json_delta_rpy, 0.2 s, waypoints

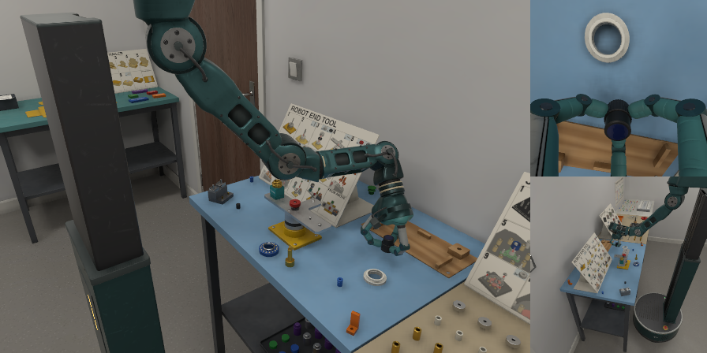R 516 -214 890, 0 0 -100, 27 96 0, 27, tips 0 -23 136, 19 11 135, -17 10 136. Base. Camera -231 -766 1529, 50 75 -44, 83 -56 -2

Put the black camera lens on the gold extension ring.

{"arm": {"position": {"x": -0.1, "y": 0.0, "z": 29.4}, "rotation": {"roll": -0.4, "pitch": 0.2, "yaw": 0.0}, "grip": 0.08, "thumb": {"thumb_x": 0.0, "thumb_y": 4.0, "thumb_z": -2.1}, "index": {"index_x": -6.5, "index_y": -3.9, "index_z": -3.8}, "middle": {"middle_x": 6.5, "middle_y": -3.9, "middle_z": -3.8}}, "base": {"forward": 0.1, "left": 0.0, "turn_left": 0.0}}
